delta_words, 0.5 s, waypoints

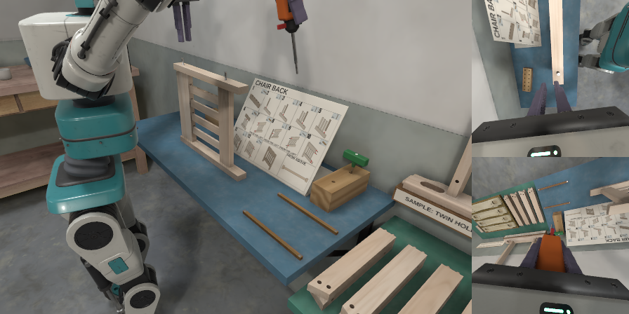R 119 44 667, 43 90 3, -26 8 96, 42. L -186 150 1162, 4 100 1, -73 4 -68, 20. Base. Camera 563, 0 49 87, 100 -1 0

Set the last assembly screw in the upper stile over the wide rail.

R left 1 tipaway 0 close 10 L near 1 tipaway 0 B500500517
